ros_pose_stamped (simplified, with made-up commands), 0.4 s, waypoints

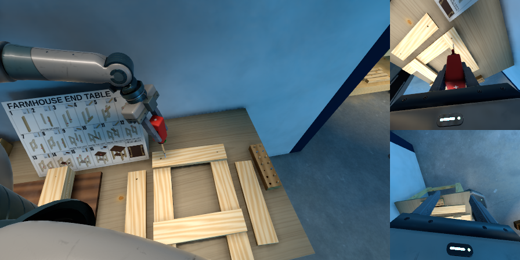R 469 -399 371, 0 0 -100, -98 -21 0, 94. L 464 269 253, 0 -31 -95, 100 0 0, 42. Base. Head 19 53. Camera 125 25 802, 57 19 -80, 32 -95 0
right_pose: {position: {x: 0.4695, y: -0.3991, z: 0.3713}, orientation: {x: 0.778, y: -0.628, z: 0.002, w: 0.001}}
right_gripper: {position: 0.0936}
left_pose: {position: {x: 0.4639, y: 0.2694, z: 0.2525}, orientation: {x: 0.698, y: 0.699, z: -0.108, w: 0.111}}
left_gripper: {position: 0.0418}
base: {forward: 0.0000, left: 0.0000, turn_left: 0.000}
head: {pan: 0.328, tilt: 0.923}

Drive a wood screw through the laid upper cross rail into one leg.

right_pose: {position: {x: 0.4700, y: -0.3995, z: 0.3708}, orientation: {x: 0.778, y: -0.628, z: 0.002, w: 0.002}}
left_pose: {position: {x: 0.4598, y: 0.2882, z: 0.2498}, orientation: {x: 0.699, y: 0.699, z: -0.106, w: 0.108}}
left_gripper: {position: 0.0316}
base: {forward: 0.0001, left: 0.0000, turn_left: 0.000}
